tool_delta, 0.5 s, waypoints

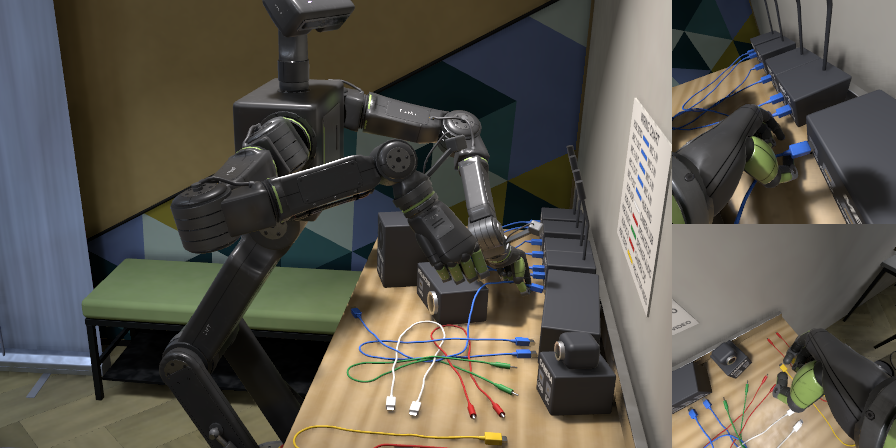R 216 506 1142, 39 83 39, 41 23 -88, 5, tips 18 32 106, 18 62 107, 7 43 74, -10 41 66, -21 39 59. L 440 768 1623, 41 91 -10, -29 2 -96, 12, tips 18 -26 108, 18 -62 108, 7 -44 74, -10 -40 65, -21 -39 60. Base. Camera 794, 0 35 94, 100 0 0

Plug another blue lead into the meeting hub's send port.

R501500501500500500499t500500500i500501500m500500500r500500500l500500500 L502502498499500500493t503493496i500500500m500500500r500500500l500500500 B500500500
